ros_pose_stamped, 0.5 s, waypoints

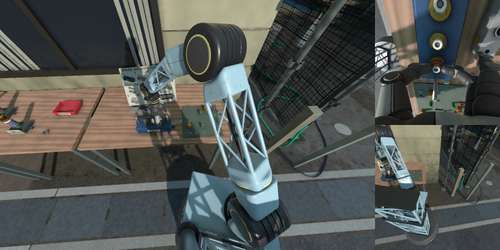R 499 535 910, -2 -4 -100, 96 29 -3, 19, tips 0 -24 157, 30 95 176, 0 19 160, -30 94 176. Base. Camera 9 219 1627, 56 13 -82, 23 -97 0
pose: {position: {x: 0.4987, y: 0.5353, z: 0.9101}, orientation: {x: 0.596, y: 0.803, z: -0.021, w: 0.003}}
gripper: {position: 0.0195}
thumb: {thumb_x: 0.0000, thumb_y: -0.0241, thumb_z: 0.1570}
index: {index_x: 0.0303, index_y: 0.0950, index_z: 0.1761}
middle: {middle_x: 0.0000, middle_y: 0.0187, middle_z: 0.1600}
ring: {ring_x: -0.0303, ring_y: 0.0941, ring_z: 0.1760}
base: {forward: 0.0000, left: 0.0000, turn_left: 0.000}

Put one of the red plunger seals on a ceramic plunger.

pose: {position: {x: 0.4988, y: 0.5345, z: 0.8955}, orientation: {x: 0.596, y: 0.802, z: -0.022, w: 0.004}}
gripper: {position: 0.0047}
thumb: {thumb_x: 0.0000, thumb_y: -0.0123, thumb_z: 0.1520}
index: {index_x: 0.0303, index_y: 0.0946, index_z: 0.1763}
middle: {middle_x: 0.0000, middle_y: 0.0008, middle_z: 0.1506}
ring: {ring_x: -0.0303, ring_y: 0.0942, ring_z: 0.1759}
